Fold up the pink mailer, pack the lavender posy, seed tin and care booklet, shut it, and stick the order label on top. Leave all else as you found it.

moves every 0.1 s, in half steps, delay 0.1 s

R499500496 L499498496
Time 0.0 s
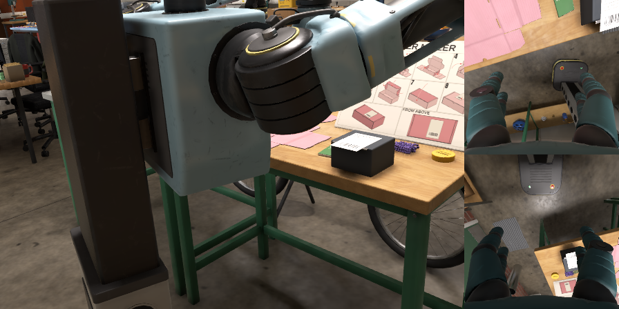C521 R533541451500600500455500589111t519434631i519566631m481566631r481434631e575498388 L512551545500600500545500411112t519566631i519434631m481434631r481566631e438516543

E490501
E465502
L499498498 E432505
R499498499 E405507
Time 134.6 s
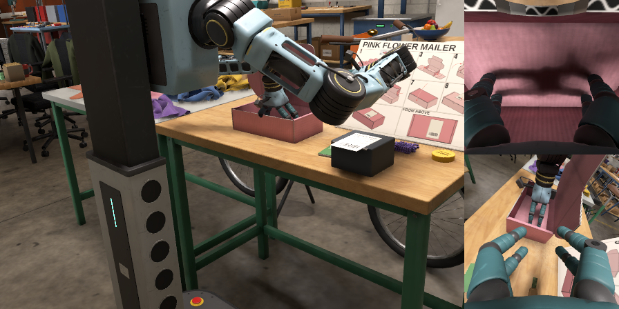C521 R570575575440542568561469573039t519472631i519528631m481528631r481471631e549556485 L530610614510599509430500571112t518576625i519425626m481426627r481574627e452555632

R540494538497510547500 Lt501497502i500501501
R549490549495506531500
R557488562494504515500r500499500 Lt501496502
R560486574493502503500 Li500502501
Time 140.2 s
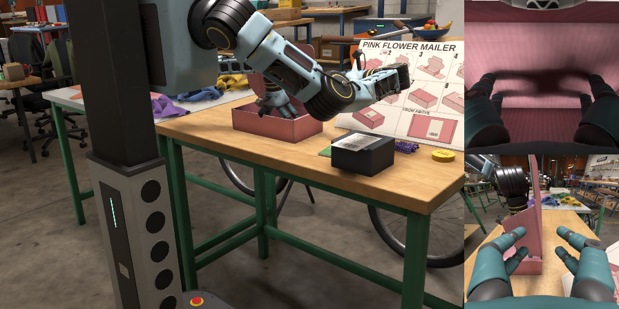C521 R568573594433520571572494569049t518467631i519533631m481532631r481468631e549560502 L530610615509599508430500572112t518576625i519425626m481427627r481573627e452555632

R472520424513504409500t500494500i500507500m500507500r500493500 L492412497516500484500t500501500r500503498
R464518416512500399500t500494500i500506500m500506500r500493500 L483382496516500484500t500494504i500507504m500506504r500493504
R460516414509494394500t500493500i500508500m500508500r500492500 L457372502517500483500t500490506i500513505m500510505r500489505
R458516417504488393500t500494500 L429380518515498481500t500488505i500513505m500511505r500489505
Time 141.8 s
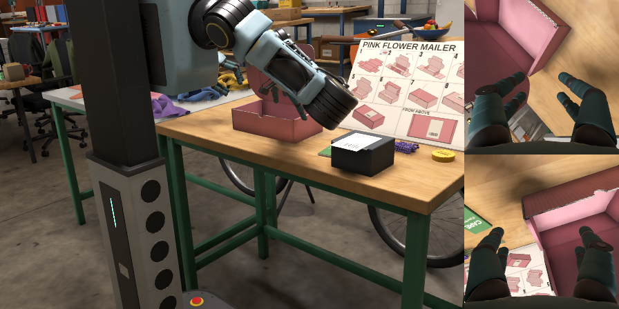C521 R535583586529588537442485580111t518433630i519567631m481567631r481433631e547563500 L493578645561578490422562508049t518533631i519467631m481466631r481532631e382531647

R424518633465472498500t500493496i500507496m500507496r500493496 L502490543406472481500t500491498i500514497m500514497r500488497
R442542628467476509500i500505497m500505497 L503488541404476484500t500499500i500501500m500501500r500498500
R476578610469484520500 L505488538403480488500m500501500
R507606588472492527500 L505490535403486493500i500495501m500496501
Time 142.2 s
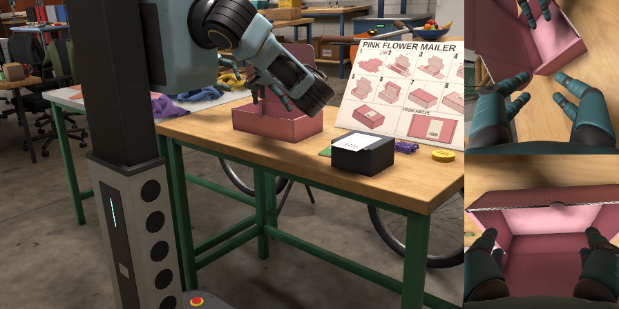C521 R525589607524594522431501572111t518427627i519573627m481573627r481427627e541562528 L493577652571560463430561464040t518529631i519472631m481472631r481528631e383534646

R521618554478498524500 L508490535402492500500t500501500r500502500
R519610528486500520500 L510492534402496504500
R511586508 L517490539409500507500
R506564499497500508500 L531488546423504509500
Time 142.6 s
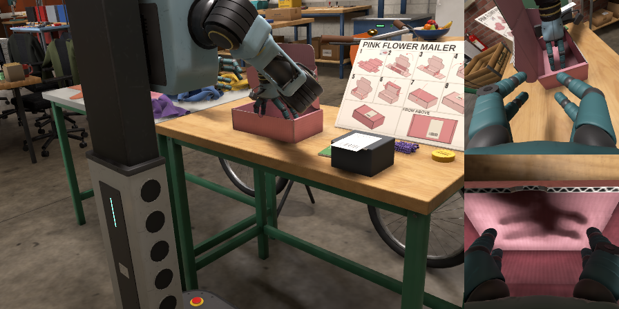C521 R528606614514598512430501571111t518426626i519574627m481574627r481427627e537563533 L494575658573534440431533435044t518530631i519470631m481470631r481530631e393545646

R502548497497500508500 L559484566451504510500
R502538497494500508500 L590478570479502509500
R501528498494500508500 L613480538e641488518
L612486493
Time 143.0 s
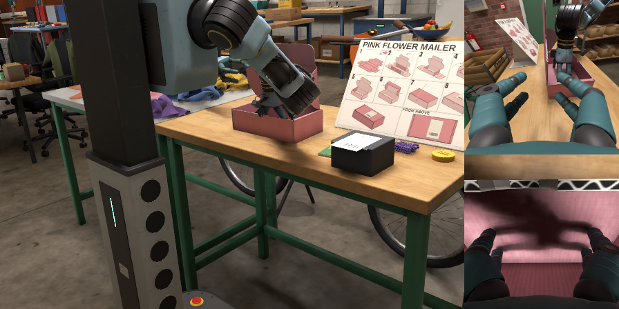C521 R528610614510599510430500571111t518425626i519575626m481574627r481427627e536563534 L505572668570523433429515431044t518530631i519470631m481470631r481530631e415548649

Rt501503501i500496502m500496502r500504502 L570496456502498501500
Rt501506503i500491504m500490504r500509504 L520506436500498497500
Rt500509504i500487505m500487505r500513505 L480512427500500490500
Rt500511505i500484506m500485505r500515505 L465514424500502486500
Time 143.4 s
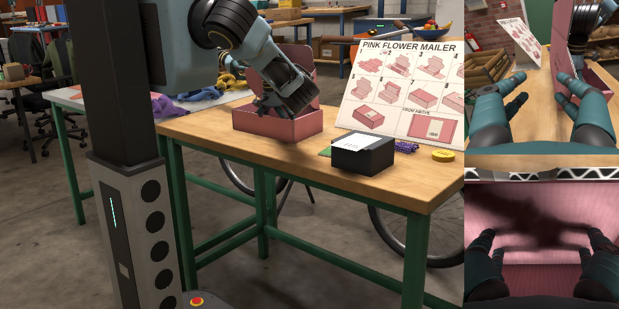C521 R528610614508599509430500571111t518425625i519574626m481568629r481430629e535563535 L512572660571522433429516431044t518530631i519470631m481470631r481530631e415550648

Rt500512505i500483507 L474512426500502486500
R502524494t500509505i500488506m500494503r500507503 L495510431497502490500
Rt500507504i500492505m500499501r500503502 L519504438493502500500
Rt500505503i500494503m500501499r500501500 L541502445487502508500t500502500e514506498
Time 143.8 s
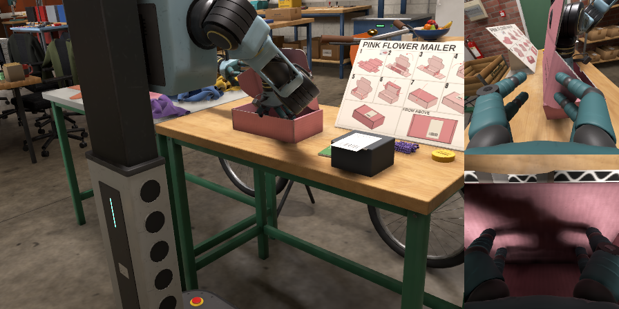C521 R528610614508599509430499571111t518425626i519573627m481566630r481433630e535563534 L510573649571517432430519431040t518526630i519470631m481470631r481528630e407554645

Rt500504502i500496502m500503498r500499499 L557498450485500514500t500505501r500503501e533504501
Ri500497501m500504498r500498499 L571496455483500517500t500508502
Rt500504502i500498501m500505498r500498499 L579494470477498526500t500508502
Ri500498501m500504499r500497499 L573496493474498530500t500497501i500505500m500505500r500495500
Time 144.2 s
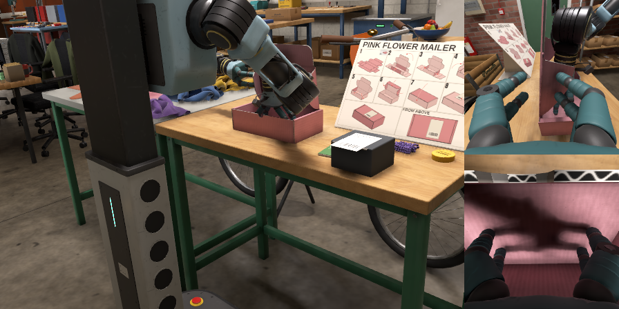C521 R528610614508599509430499571111t518424625i519574626m481569629r481431629e535563534 L519573643569517430428507431046t518532631i519470631m481470631r481530631e414554646

Rt501503502i500498502m500503499 L551498504480498525500t501500500
Ri500498501m500503499r500497499 Li500505500m500505500
Rt501506503i500493504m500496502r500503502 L512500501495498507500t500502500i500505500m500505500r500494500
Rt500507503i500491504m500494502r500505502 Li500505500m500505500r500499500
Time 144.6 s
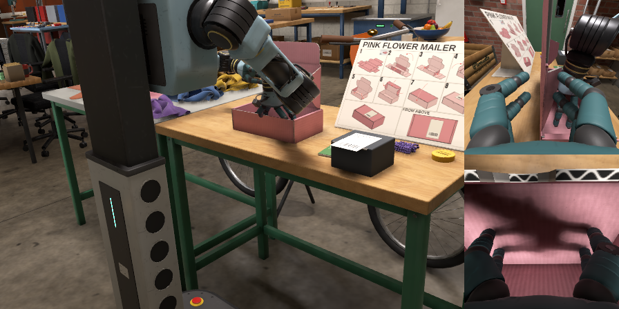C521 R528610614508599508430500571111t518425626i519574626m481571628r481429628e535563535 L525573643568518428428493431041t519532631i519475631m481475631r481526631e421553646

Rt500506503i500493504m500495502r500504502 Li500505500m500505500
Rt500505503m500498501r500502501 Li500505500m500505500
Ri500494503 Li500505500m500505500
Rt501504502i500495502m500501500r500501500 Li500505500m500505500
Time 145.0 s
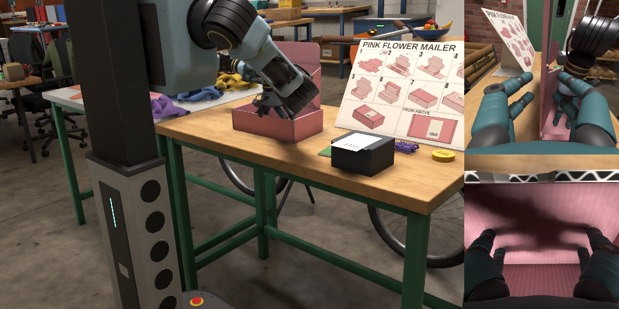C521 R528610614508599509430500571111t518425626i519574626m481569629r481430629e535563535 L525573643568517429429492430035t518532632i519481631m481481631r481527631e422553646

Rt501503502i500497502m500502499r500499500 Li500505500m500505500
Li500505500m500505500
Rt501503501m500503498r500498499 Li500505500m500505500
Ri500498501 Li500505500m500505500
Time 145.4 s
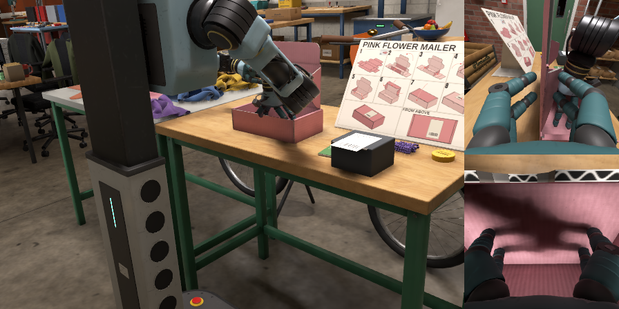C521 R528610614508599509430500571111t518425626i519574626m481570628r481429628e535563535 L525573643568517429429492430030t518532632i519486631m481486631r481527631e421553646

Li500505500m500505500
Li500505500m500505500
Rt500506504i500492504m500495503r500505502 Li500505500m500505500
Rt500510505i500486506m500489505r500511504 Li500505500m500505500
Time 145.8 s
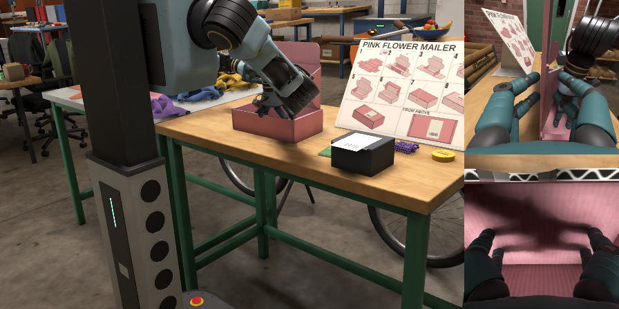C521 R528610614508599509430500571111t518425625i519574626m481571627r481428628e535563535 L525573643568517429429492430024t518532632i519492631m481492631r481527631e421553646

Rt500514506i500480508m500483506r500518506 Lt500495499i500506497m500506497r500492498
Rt500512505i500483507m500487504r500513504 Lt500493498i500507496m500507496r500490497
Rt500509504i500488505m500494502r500506502 L494500501t500492498i500508496m500508495r500488497
Rt501506503i500492504m500499500r500502501 L483500507t500496499i500504498m500505497r500493498
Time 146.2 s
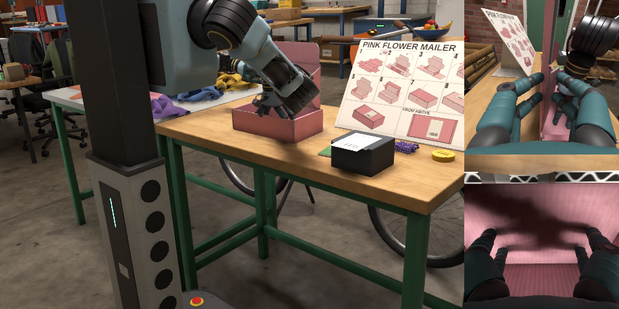C521 R528610614508599509430500571111t518426626i519573627m481565630r481434630e535563535 L525573643568517429429492430013t518527630i519498629m481496629r481522630e421554646

Rt501505502i500494503m500502499r500499500 L463500521503500495500t500502501i500499501m500500501r500501501
Rt501504502i500495502m500503499r500497499 L448500537509500491500t500505501i500496502m500497502r500505501
Rt500503502i500496502m500504499r500497499 L431500554511502488500t500507501i500493502m500495501r500508501
Ri500497502m500505499r500496499 L426502560512502489500t500506500i500493501m500495500r500508500
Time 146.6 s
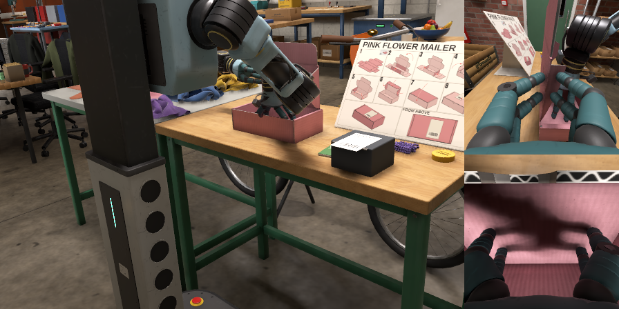C521 R528610614509599509430500571111t518425626i519574626m481567629r481433629e535563534 L518573648569517429429497430018t518531631i519496630m481494631r481524631e416553646

Rt500503501m500504498r500496498 L445502547509500491500t500508500i500483501m500485500r500509500
Ri500498501m500503498r500496498 Lt500503500i500477501m500478501r500503500
Rt501503501 L490500510501500498500t500498500
Rt500504502i500496502m500499500r500501500 Lt500493500i500487500
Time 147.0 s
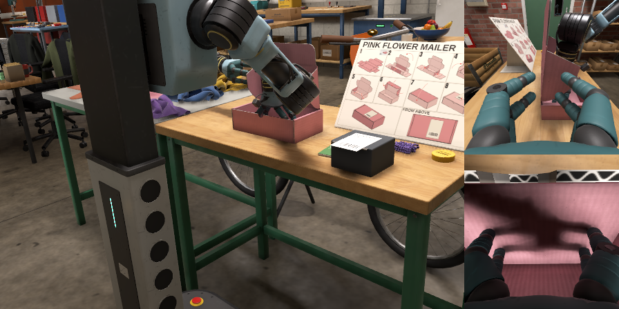C521 R528610614508599509430499571111t518425625i519574626m481571628r481429628e535563534 L510573654569517430429502430043t518536631i519476631m481476631r481530631e412552647

Rt500508504i500490505m500493503r500507503 Lm500494500
Rt500513506i500482507m500485505r500515505
R501520496t500517507i500476508m500480506r500521506 L501502498t500503500i500495500m500495500r500504500
R501498496505500493500t501513505i500481507m500487504r500514504 L486514492502500504500t500515500i500484500m500484500r500516500e479494502
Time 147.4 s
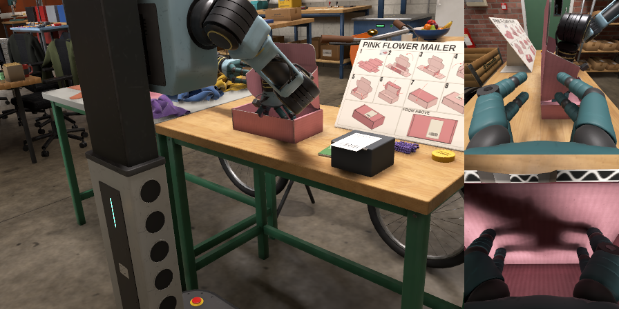C521 R528610614508599509430500571111t518426626i519573626m481565630r481434630e535563535 L510573654569517430429502430044t518531631i519470631m481470631r481530631e412552647

R501466496510500490500t501503502i500494503m500502500r500499500 L467530481505498506500t500519500i500480500m500480500r500520500
R500430493513500485500t501494497i500505497m500515494r500485494 L451544473508498510500
R496394488515502486500t500502501i500494502m500502499r500498499 L443550463509498511500t500508500r500509500
R476378464515512489500t500514503i500483502m500487500r500514500 L449554454511498512500
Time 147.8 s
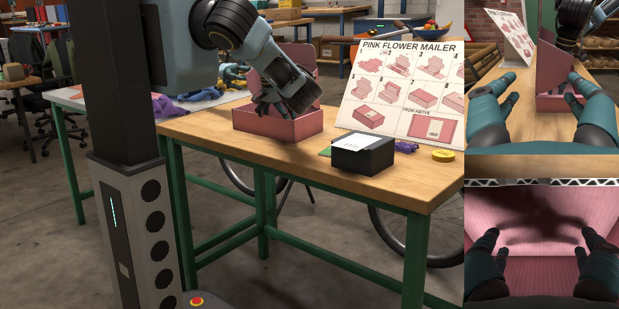C521 R528602614515598514430500571111t519427627i519570628m481569629r481431629e538563533 L505579651569523431429501429081t518549631i519452631m481451632r481549631e404551646

R461382434517528493500t500509504i500494503m500492502r500509502e516498477 L461560448511498512500
R469404398518542498500t500508502i500487501m500485501r500515501e537492448 L477564445510496514500
R495432372519552501500t500514501i500487501m500487501r500513501e565476414 L490566444510496514500
R532462356519554504500t500513500i500488500m500487500r500513500e589452379 L502554452
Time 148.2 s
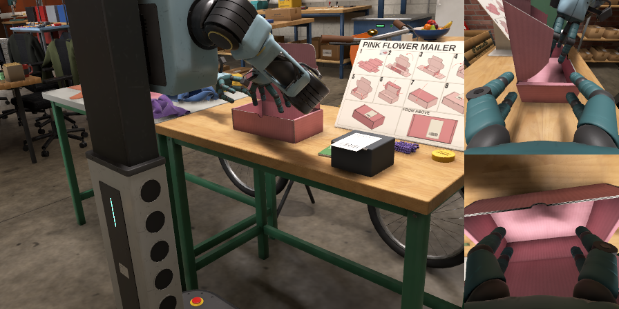C521 R524585602521596521444494582096t519442631i519554631m481552631r481448631e543561526 L500589643569531434431500428084t518550631i519450631m481450631r481550631e397551644

R562484353518554505500t500512500i500488500m500488500r500512500e590436351 L510538461
R584498356515558510500t500512500i500489500m500489500r500512500e569440331 L511526474
R597504365513566516500t500512500i500488500m500488500r500512500e541446326 L508522486
R613506381511574522500t500512500i500488500m500488500r500512500 L503522492
